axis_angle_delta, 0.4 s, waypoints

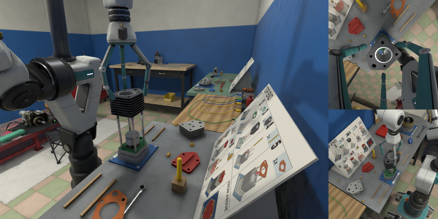R 291 -13 251, 0 0 -100, -99 -15 0, 117, tips 0 -62 198, 53 20 199, -66 40 199. Camera 611 -451 392, -37 86 -36, 92 39 -2

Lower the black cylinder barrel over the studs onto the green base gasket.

position: 0.0 0.0 -0.5; rotation: -0.99 0.12 0.00 0.1; gripper: 10.6; thumb: 0.0 0.5 0.0; index: -0.7 0.4 0.1; middle: 0.6 -0.4 0.0
